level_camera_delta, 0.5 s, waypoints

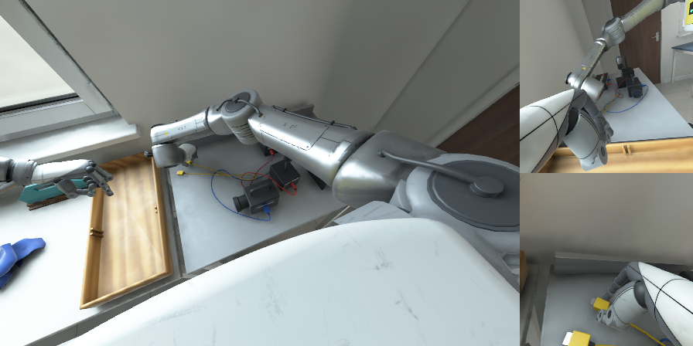R -334 666 479, -18 98 6, 28 -1 96, 7, tips 16 34 135, 17 67 136, 7 48 70, -11 46 62. L -454 474 225, 32 93 -17, -73 13 -66, 0, tips 23 -48 87, 19 -51 134, 7 -47 80, -11 -43 72. Base. Head -23 58. Camera 695, 0 85 53, 100 0 0

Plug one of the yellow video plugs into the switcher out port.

R500485499500500500493t500506498i501495499m500500503r500499503 L500500500t500499501i500501500r500500501 B500500500
